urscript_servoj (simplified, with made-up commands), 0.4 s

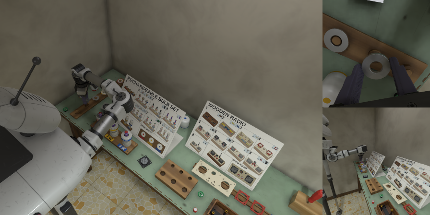R joints 1 102 -95 93 -79 85 141, 622 386 74, 0 -1 -100, -76 -64 1, 42. Torso joints 627. Base. Camera 35 -566 1199, 56 37 -74, 62 -78 7
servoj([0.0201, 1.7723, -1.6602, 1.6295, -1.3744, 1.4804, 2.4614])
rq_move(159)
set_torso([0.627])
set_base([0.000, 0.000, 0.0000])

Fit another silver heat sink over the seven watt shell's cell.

servoj([0.2399, 1.8645, -1.5083, 1.8255, -1.2687, 1.5672, 2.4635])
rq_move(182)
